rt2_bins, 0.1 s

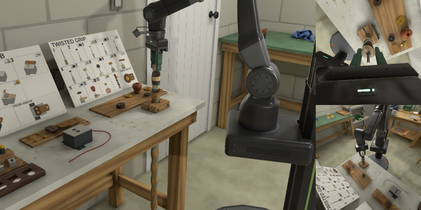R 483 -105 188, 0 0 -100, 65 -76 0, 36. Base. Camera 169 1306 600, 20 -91 -37, -98 -22 2

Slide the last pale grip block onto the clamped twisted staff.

0 128 128 126 128 128 128 193 128 128 128
